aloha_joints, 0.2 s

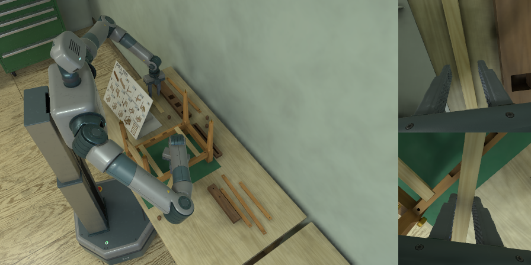R joints 55 45 -85 127 -118 90 26, 405 -194 919, -7 -1 -100, 82 -57 -5, 27. L joints 55 68 -95 101 -107 60 -39, 433 467 824, -9 -2 -100, 97 23 -10, 46. Torso joints 874. Base. Camera 233 -1068 2448, 19 57 -80, 95 -30 2
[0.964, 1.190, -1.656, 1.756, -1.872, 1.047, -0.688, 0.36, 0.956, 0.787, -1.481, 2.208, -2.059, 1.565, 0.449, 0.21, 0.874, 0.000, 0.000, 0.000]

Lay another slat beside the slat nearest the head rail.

[0.932, 1.174, -1.666, 1.727, -1.885, 1.003, -0.644, 0.36, 0.988, 0.698, -1.511, 2.203, -2.028, 1.595, 0.323, 0.13, 0.874, 0.000, 0.000, 0.000]
